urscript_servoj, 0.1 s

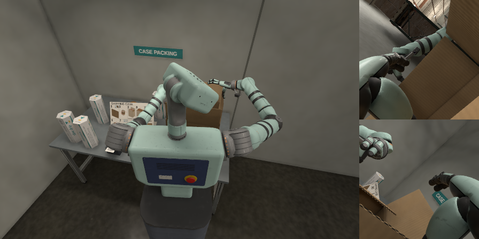R joints 51 61 -29 83 142 -65 -35, 549 -217 582, 24 52 -82, 34 75 57, 81, tips 12 -31 88, 18 110 90, 4 111 91. L joints 53 12 -18 72 129 -89 -35, 476 -64 531, -12 -68 -72, 12 71 -69, 81, tips 14 32 88, 18 -110 90, 4 -111 91. Torso joints 449. Base. Camera -443 -38 1157, 77 5 -64, 6 -100 0
servoj([0.8844, 1.0615, -0.5122, 1.4432, 2.4793, -1.1259, -0.6022]) # right
rq_move(0) # right
set_thumb([0.012, -0.031, 0.088]) # right
set_index([0.018, 0.110, 0.090]) # right
set_middle([0.004, 0.111, 0.091]) # right
servoj([0.9176, 0.2097, -0.3151, 1.2549, 2.2565, -1.5617, -0.6023]) # left
rq_move(0) # left
set_thumb([0.014, 0.032, 0.088]) # left
set_index([0.018, -0.110, 0.090]) # left
set_middle([0.004, -0.111, 0.091]) # left
set_torso([0.449])
set_base([0.000, 0.000, 0.0000])

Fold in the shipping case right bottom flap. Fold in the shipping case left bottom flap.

servoj([0.8979, 1.0486, -0.5251, 1.4493, 2.4565, -1.1061, -0.5888]) # right
set_thumb([0.014, -0.031, 0.090]) # right
servoj([0.8632, 0.1695, -0.3184, 1.1906, 2.2794, -1.5395, -0.7357]) # left
set_thumb([0.013, 0.031, 0.089]) # left
set_middle([0.004, -0.110, 0.091]) # left
set_torso([0.447])
set_base([0.000, 0.000, 0.0001])
